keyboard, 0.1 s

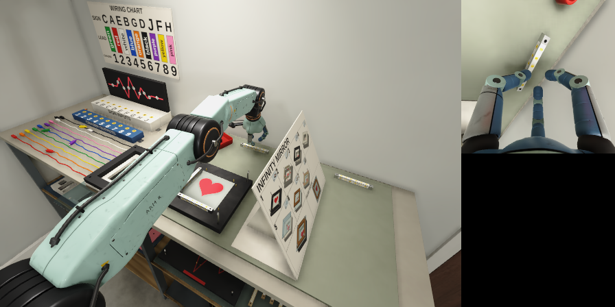R 124 540 811, 16 93 32, 44 -36 82, 28, tips 0 -22 147, 19 11 146, -19 11 147. Base. Camera 1445, 2 61 79, 100 -3 0

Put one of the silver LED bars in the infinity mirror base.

> f1 x1
